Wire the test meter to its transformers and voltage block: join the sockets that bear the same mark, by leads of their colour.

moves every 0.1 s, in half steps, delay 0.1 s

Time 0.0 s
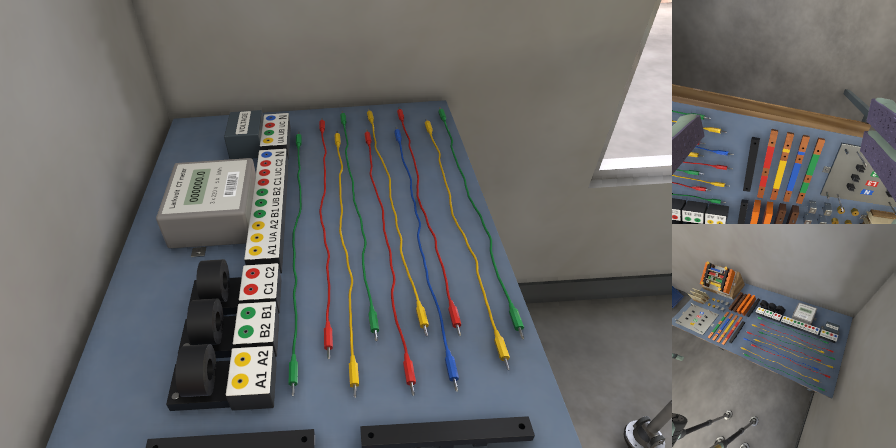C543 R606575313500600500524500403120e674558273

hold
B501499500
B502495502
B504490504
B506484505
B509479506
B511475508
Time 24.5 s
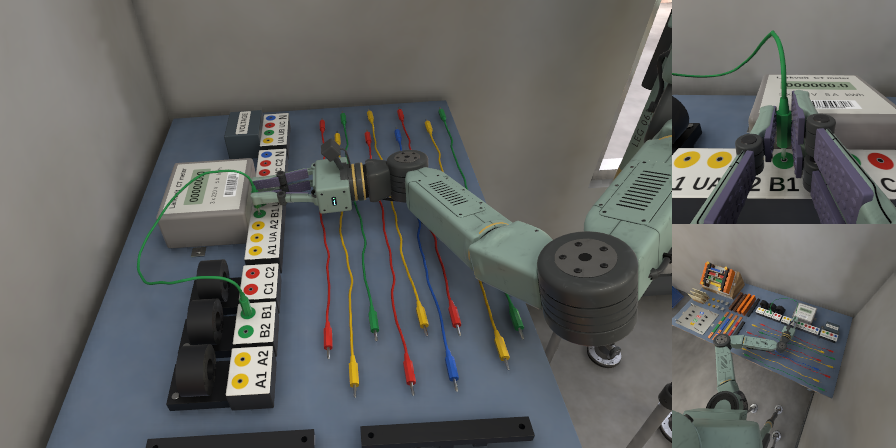C543 R462634414400507496496500600012e562609338

R500530500499500498500
R500536500
R499540498
R497540499
R497526499
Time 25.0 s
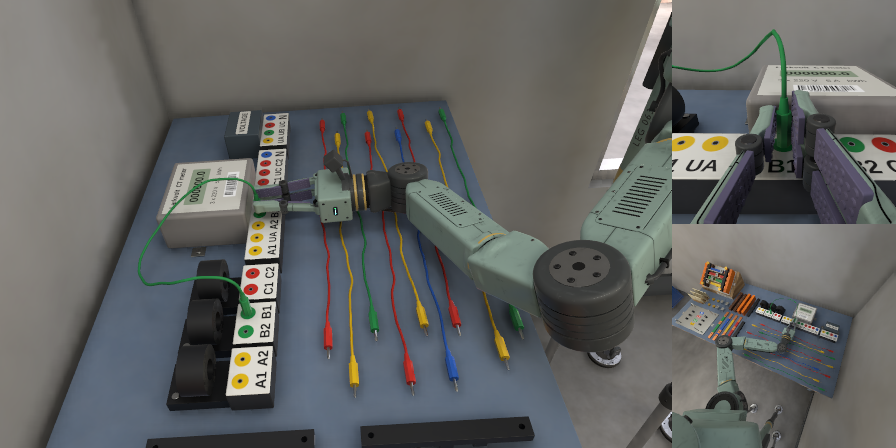C543 R462638415400504497497500600012e562613339

R497512499
R499504498
R499496498
hold
R500496500
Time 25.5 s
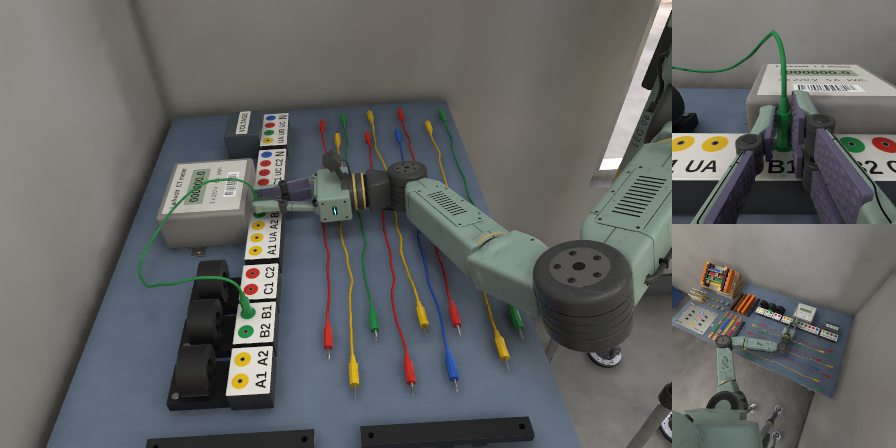C543 R462638415400506497497500600012e562612338

hold
hold
hold
R500500500
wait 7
R500500500500500500510
R500500500500500500506
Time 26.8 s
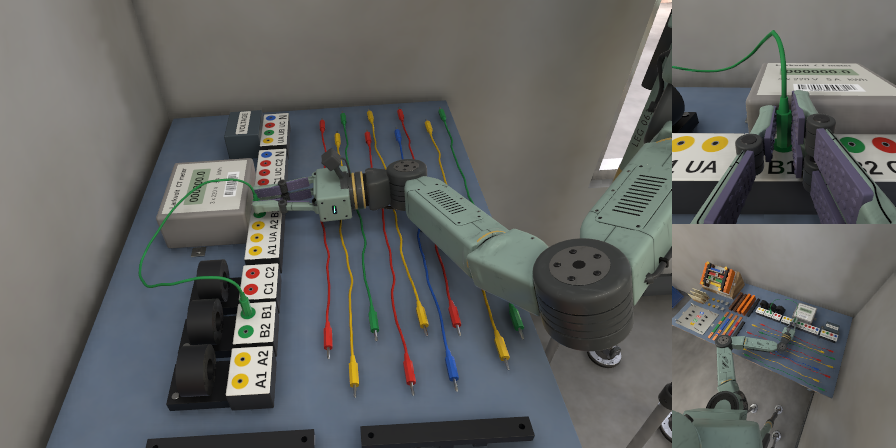C543 R462638415400507497496500600012e562612338

hold
hold
R504498501
R515492500
R529482499
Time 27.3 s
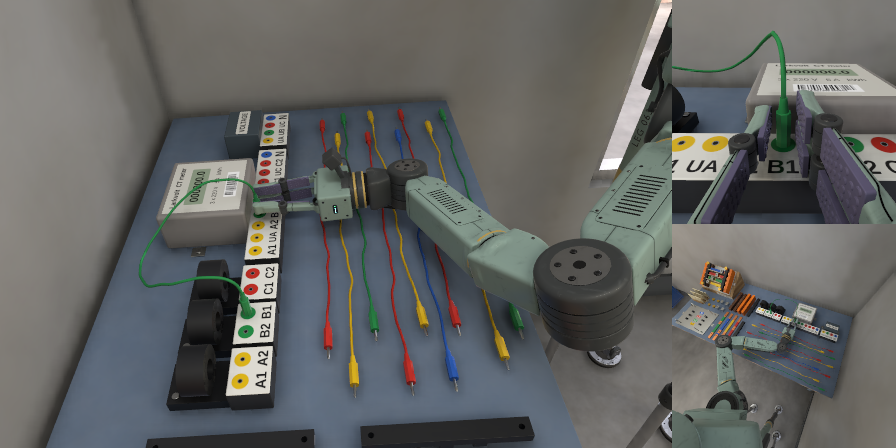C543 R463637415400507497497500600018e562611338

R540464500
R540446500498504501500
R534434494492524502500
R529434485487544506500
R530444463482550508500
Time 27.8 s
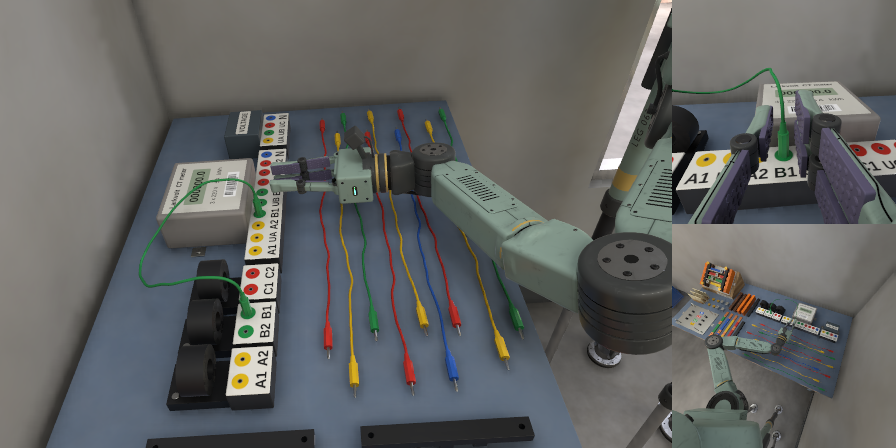C543 R472625414400506508508504600018e569603332

R533458446475550508500
R530476430466546506500
R528490416459542502500
R526500414456536493500
R524500415453532485500
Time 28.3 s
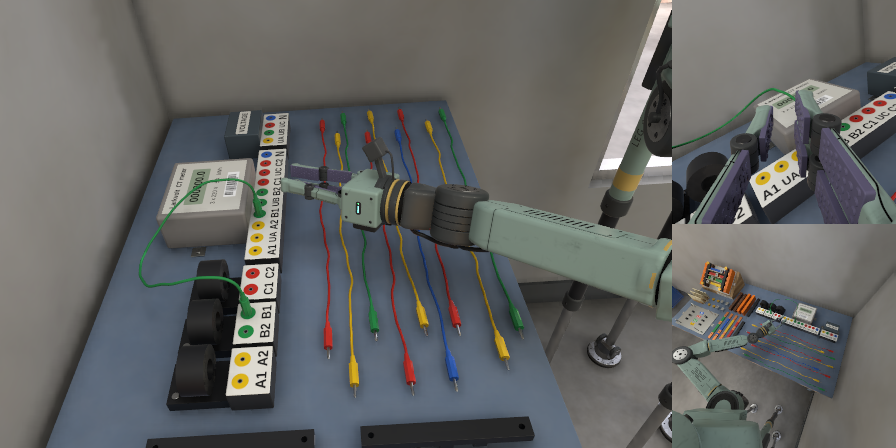C543 R480617397412511546547531583018e602589317

R520498423457528478500
R515498428459528471500
R512498438463528468500
R511498442464528465500
R510498446466530465500e458458521
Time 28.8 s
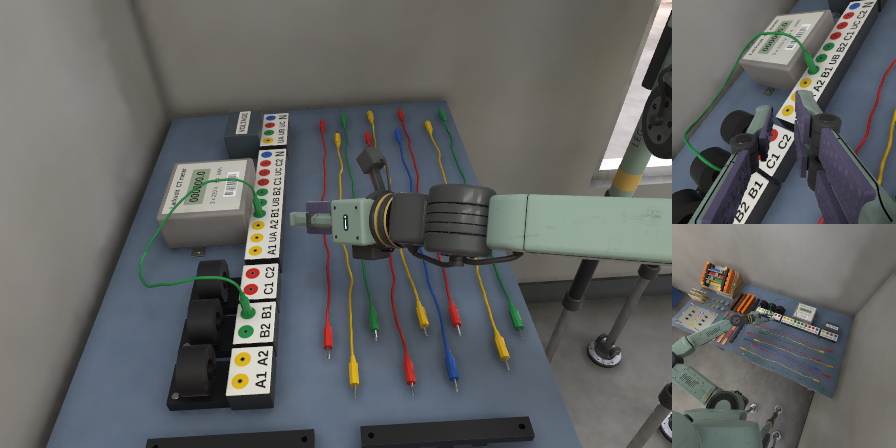C543 R485616377433549556574543552018e612572319

R510498446465530463500e446484515
R510504446465528463500e438502511
R510510446461526464500e433510513
R512524450458522467500e431512515
R510538459454516468500e435506520
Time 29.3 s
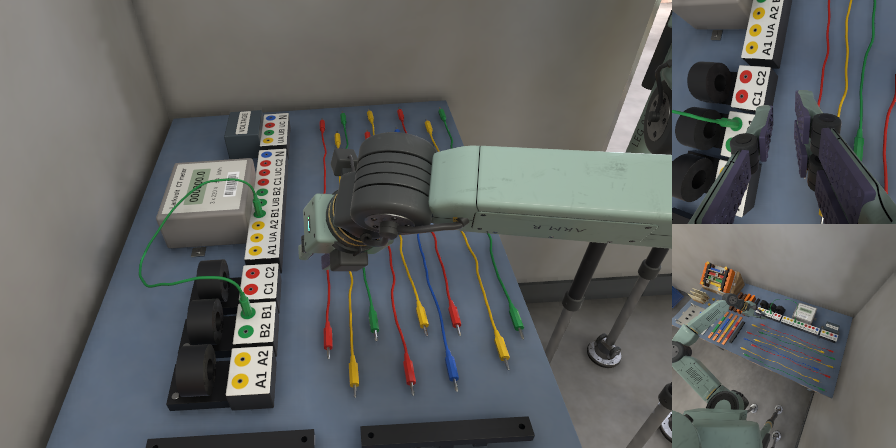C543 R489618361472586543596524515018e596569324

R506556473451512471500e434502525
R501568489450508474500e433504527
R496572501449504476500e430502532
R494568508454500479500e431508534
R496558508466498485500e448520522
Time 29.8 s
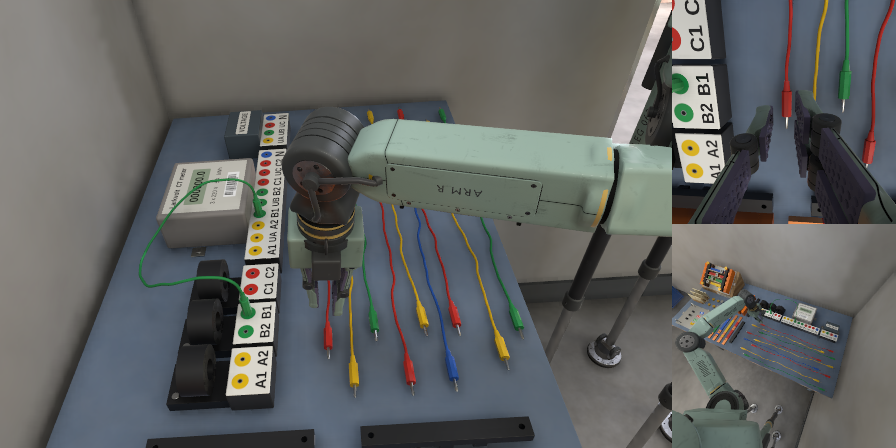C543 R489633357495600506600505503018e582570329

R497546505481500491500e468520512
R499526503491500497500
hold
hold
hold
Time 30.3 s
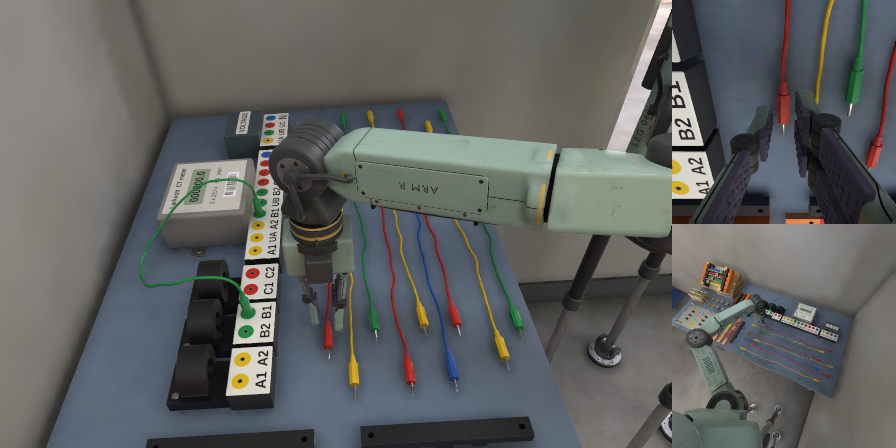C543 R489640357500600493600500504018e574573333

hold
hold
R501502502
R501504502
hold
R500502500
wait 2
R497522499
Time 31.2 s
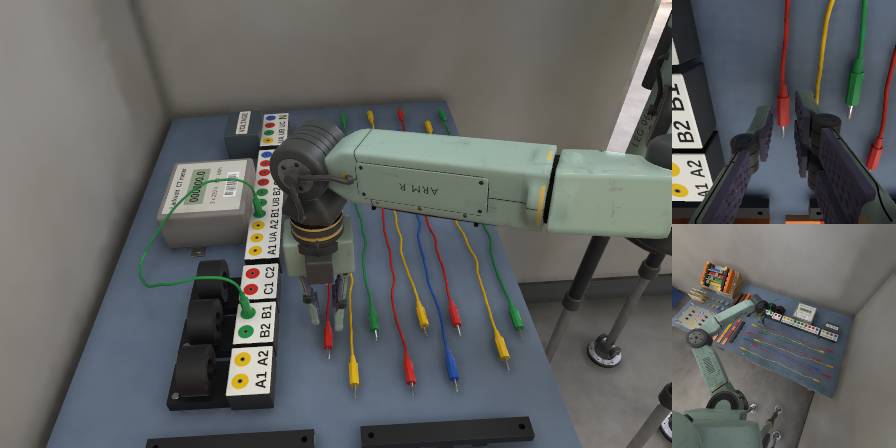C543 R489641358500600493600500504018e574573333

R497542499
R497544499
R500530500
R500516500
R500508500500500500482
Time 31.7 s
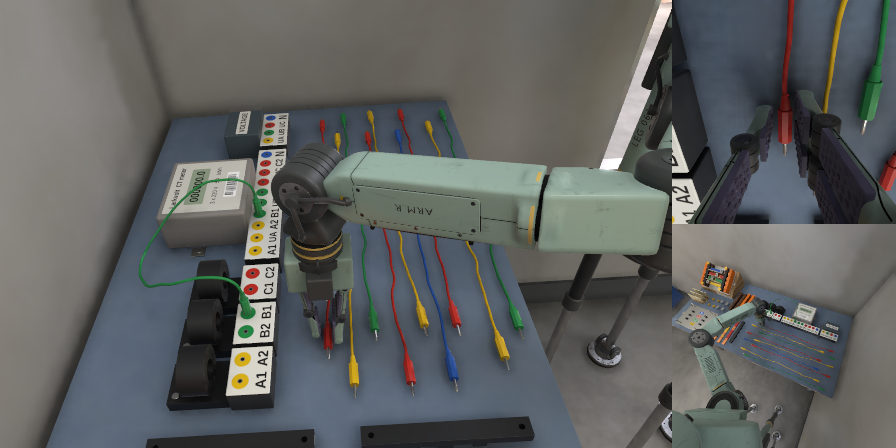C543 R489649358500600493600500504018e573577332

hold
hold
hold
hold
hold
hold
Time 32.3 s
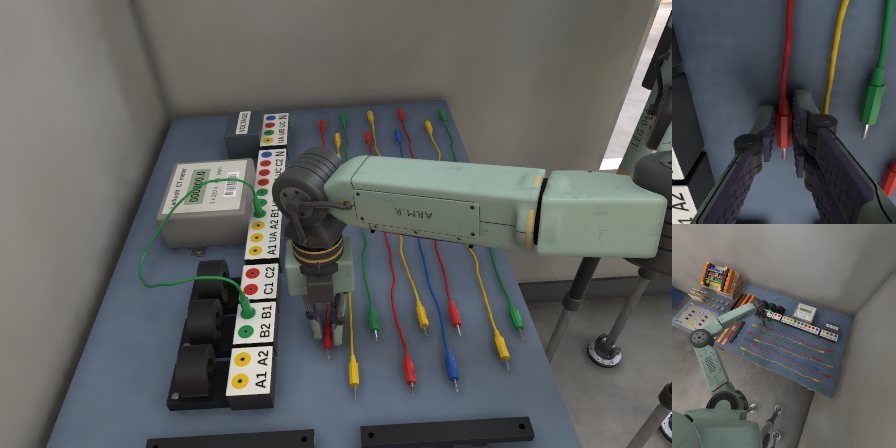C543 R489650357501600493600500504013e573577332

hold
hold
hold
hold
hold
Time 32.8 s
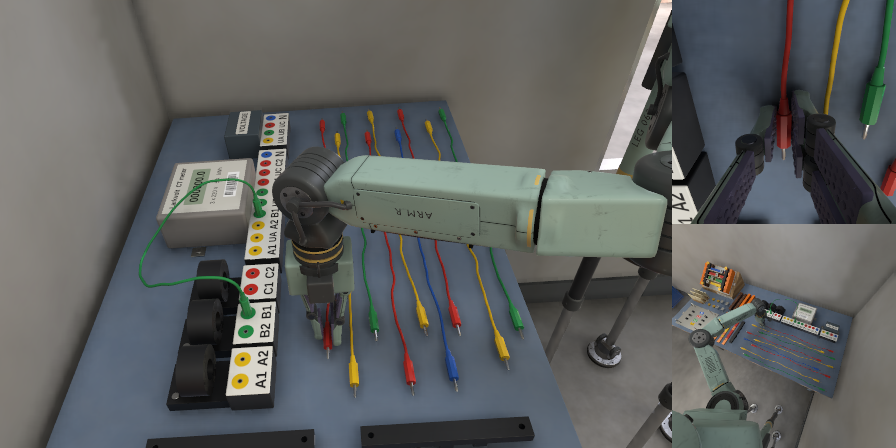C543 R489650357501600493600500504012e573577332

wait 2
R499498498
R499482498
R500462500506500500500
R501454497525504500500
R502456493546506500500
R501460489556506499500
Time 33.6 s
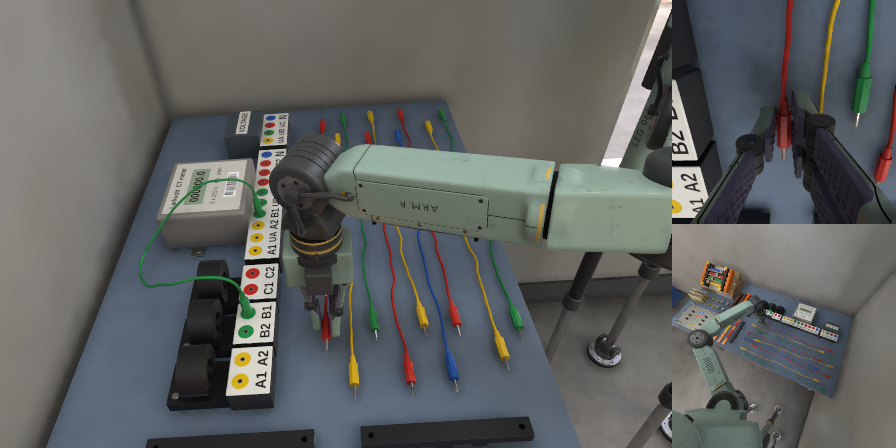C543 R489643357500600501600500502012e575576331

R501458489558506497500
R501456489558504497500
R498454488557500495500
R495454489557492495500
R492456496553486494500
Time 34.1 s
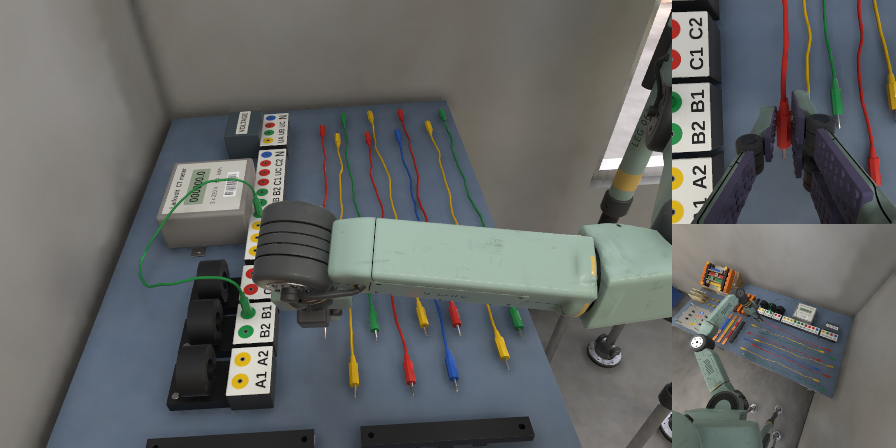C543 R489630354503583555600497499012e576591327

R488462502551478495500
R485468505549472495500
R483478507545466496500
R482484510542462495500
R483490512541460496500
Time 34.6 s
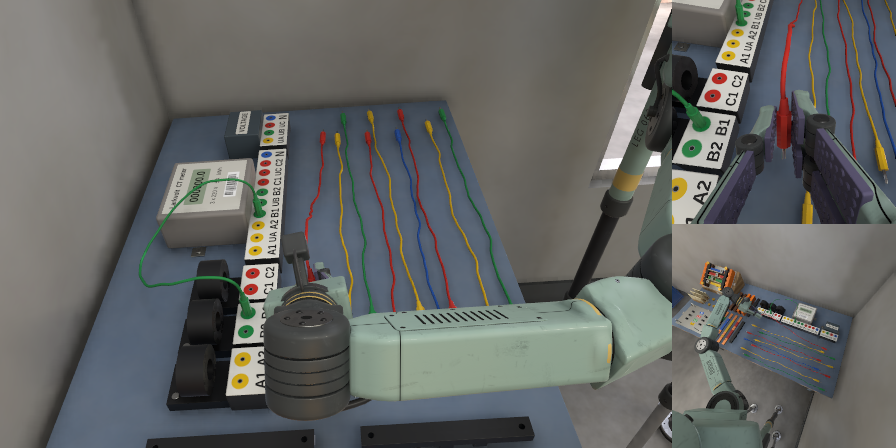C543 R486622354491555583598490517012e578600326

R485496511539458496500
R485500511538456494500
R485500511538454494500e576560482
R487502512534454496500
R488504516530452495500
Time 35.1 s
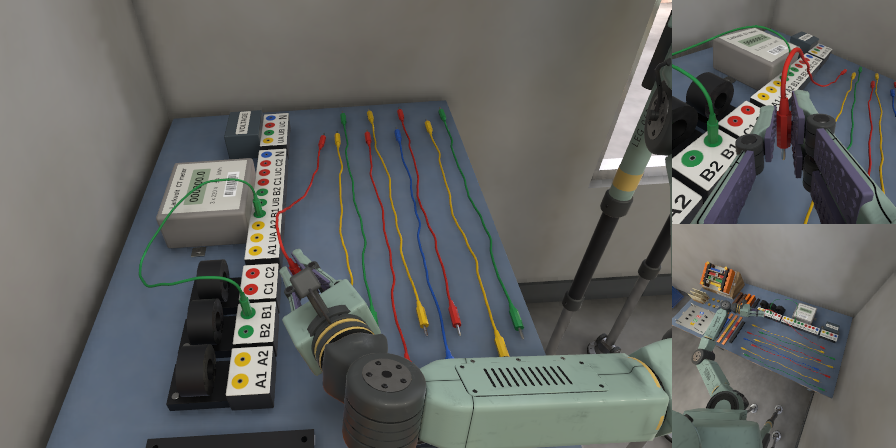C543 R481620358458524587584474548012e595617320

R487504519525450494500
R488502521522450495500
R486500523515446495500
R484500528508444498500
R484500528496450501500
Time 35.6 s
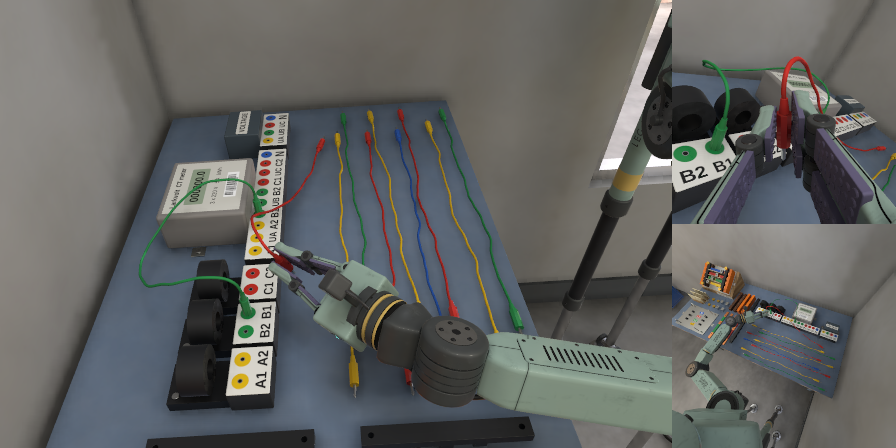C543 R477621362423510563553457573012e614624318

R482498529486454502500
R479500527478458503500e446302502
R477502526470458505500e413312531
R472506519461458508500e398348549
R471502513455462510500e400410548
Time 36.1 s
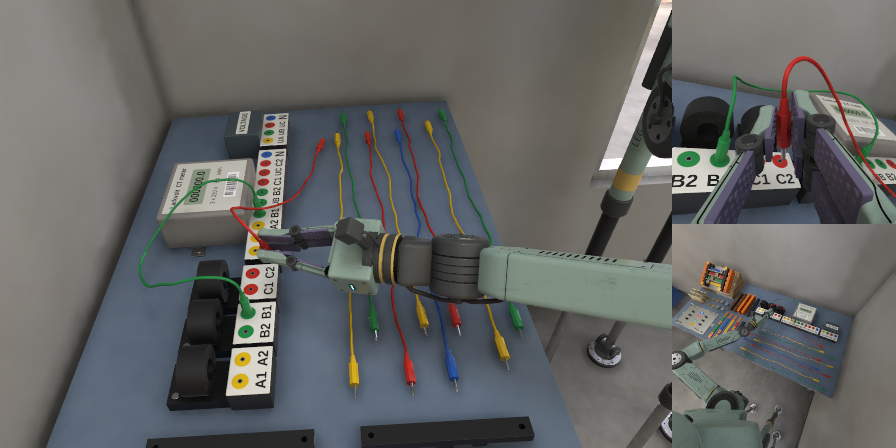C543 R472621370404512524519469593012e607584317

R469512510461468508500e414476533
R469530508471478507500e429514520
R475540506483488505500e445530513
R487542504492496502500
R496530501
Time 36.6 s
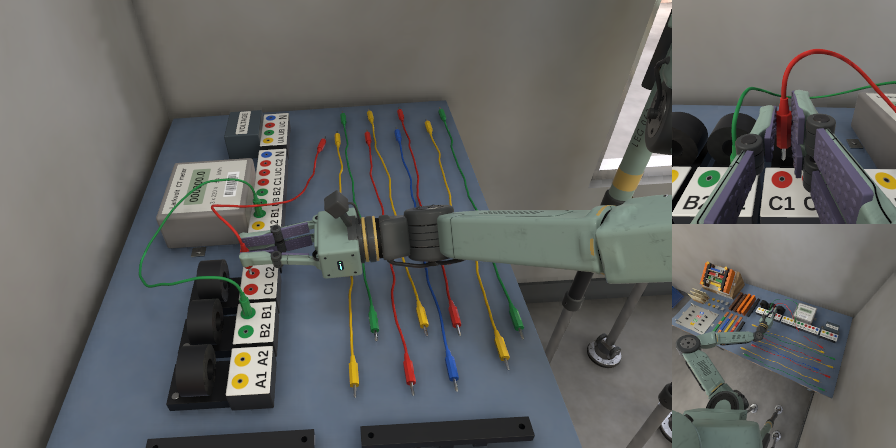C543 R464626372400507496496499600012e586576325

R500514500
hold
hold
hold
R498506501501500502500
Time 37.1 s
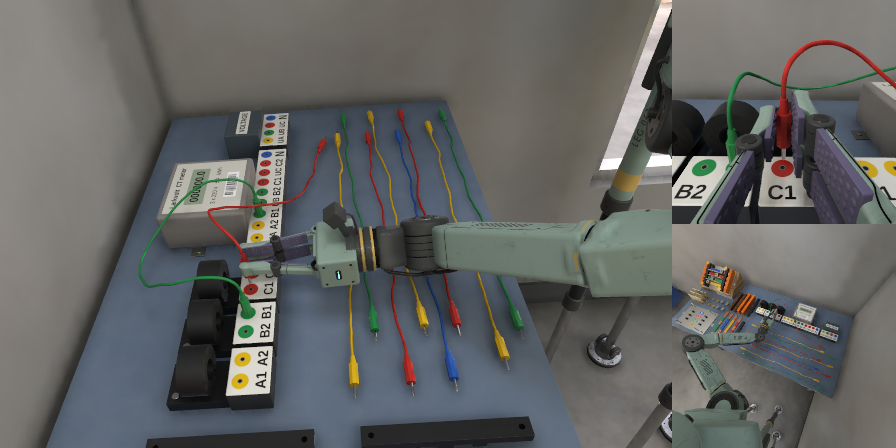C543 R464630372400507496496500600012e585580325

R497514499
R497520499499500503500
R499522498
R500524500
R500526500
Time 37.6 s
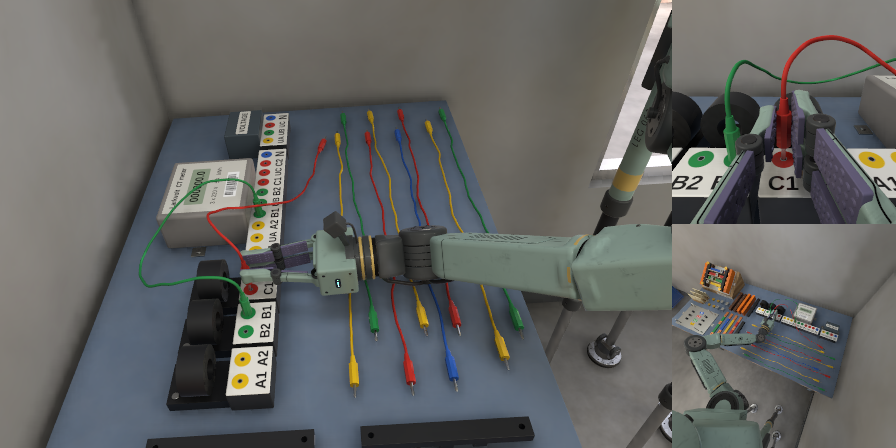C543 R463634372400505496496500600012e584584324

R500530500
R498532501
R497538499
R497536499
R497526499
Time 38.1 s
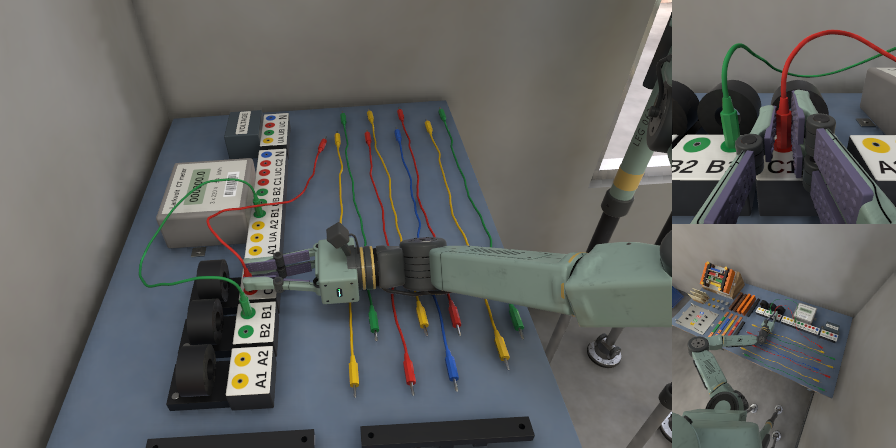C543 R463638372400502496496501600012e583590324

R500512500
R500502500
R500496500
R500494500
hold
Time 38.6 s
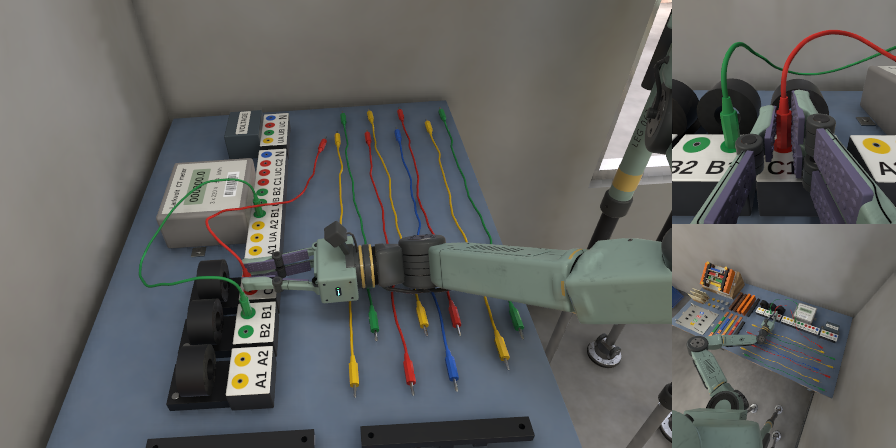C543 R463638372400505496496500600012e583588324

hold
R500500500
hold
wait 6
R500500500500500500510
R500500500500500500506
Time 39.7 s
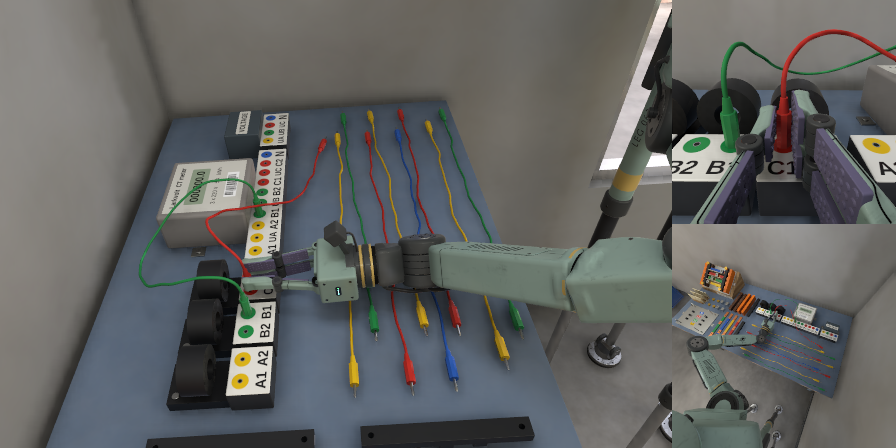C543 R463638372400505496496500600012e583588324

hold
hold
R503500501
R515494502
R527488500
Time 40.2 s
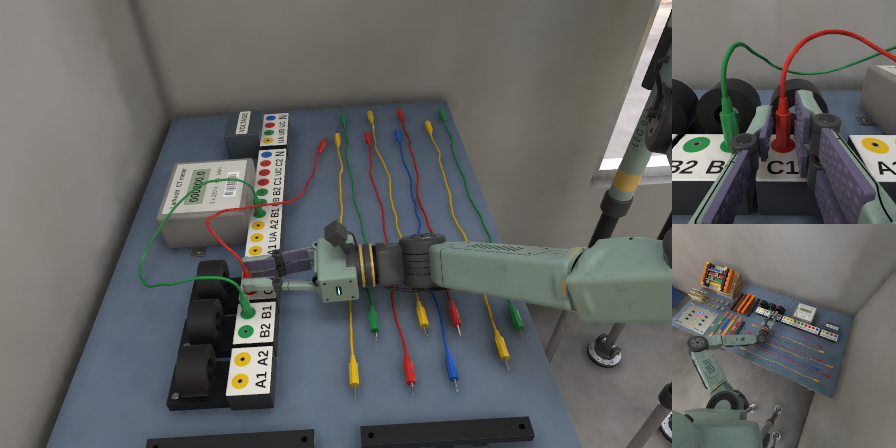C543 R464638372400505496496500600018e583588324

R538470501
R540450502504498501500
R537430505520488496500
R529426514534480494500e512442511
R523438541543476491500
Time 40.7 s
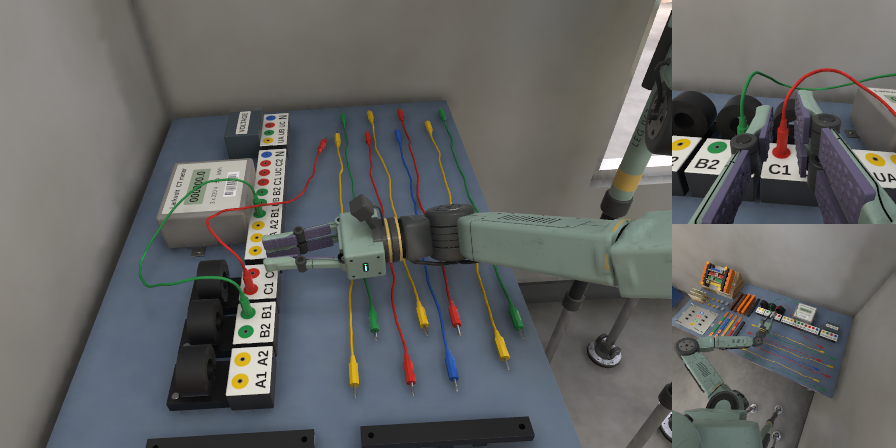C543 R473625373401508491490491599018e591580322

R516458566546474488500
R512480586548474485500
R511494595545476482500
R509500604543480476500
R507502611542482472500
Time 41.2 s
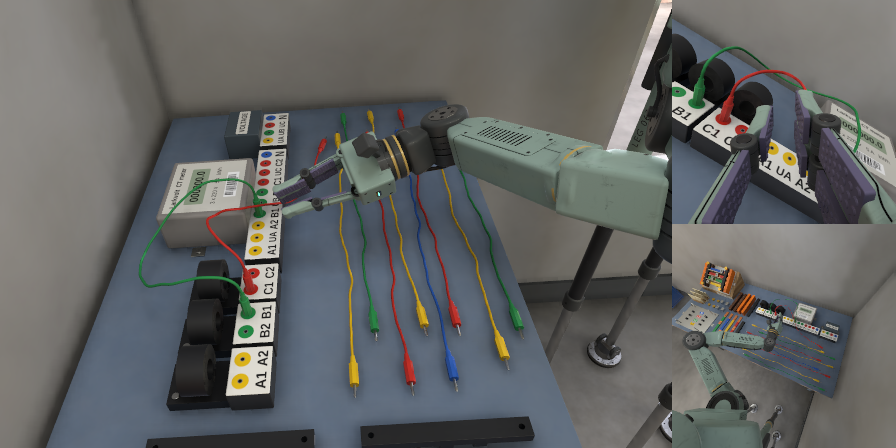C543 R478618393407528476465455583018e578575330

R509502621537486465500e409504570
R508502625534488460500e412498580
R508500625529488458500e417500589
R508502627526490456500e420506598
R508502627524488457500e427508602
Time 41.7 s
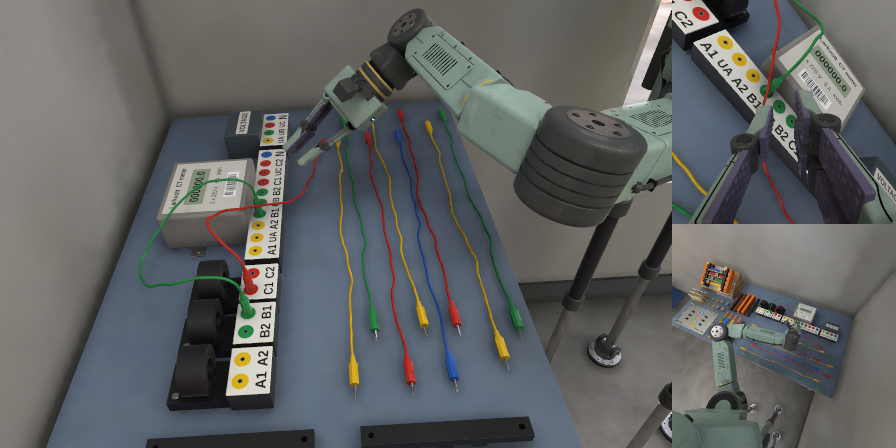C543 R480618426427565480439449560018e555576350

R508502627526486456500e433512609
R510504625527486458500e444516610
R510506627527484458500e453520611
R510512620525484459500e463526608
R510524612524484457500e470532604
